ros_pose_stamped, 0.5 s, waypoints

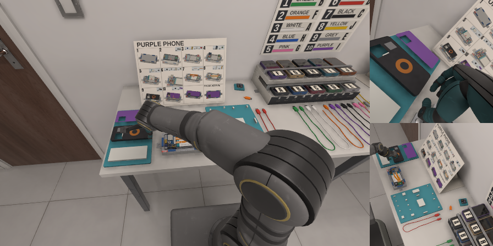R 417 250 65, -5 11 -99, 100 3 -5, 8, tips 15 25 91, 15 54 92, 5 36 62. Base. Head -5 48. Camera 18 152 555, 67 -6 -74, -9 -100 0
pose: {position: {x: 0.4168, y: 0.2498, z: 0.0654}, orientation: {x: -0.696, y: -0.716, z: -0.021, w: 0.054}}
gripper: {position: 0.0078}
thumb: {thumb_x: 0.0149, thumb_y: 0.0247, thumb_z: 0.0909}
index: {index_x: 0.0145, index_y: 0.0540, index_z: 0.0919}
middle: {middle_x: 0.0054, middle_y: 0.0362, middle_z: 0.0623}
base: {forward: 0.0000, left: 0.0000, turn_left: 0.000}
head: {pan: -0.086, tilt: 0.838}

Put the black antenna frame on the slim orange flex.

pose: {position: {x: 0.4619, y: 0.3395, z: 0.0469}, orientation: {x: -0.701, y: -0.713, z: 0.001, w: 0.002}}
gripper: {position: 0.0077}
thumb: {thumb_x: 0.0150, thumb_y: 0.0251, thumb_z: 0.0911}
index: {index_x: 0.0142, index_y: 0.0539, index_z: 0.0918}
middle: {middle_x: 0.0054, middle_y: 0.0360, middle_z: 0.0618}
head: {pan: -0.088, tilt: 0.837}
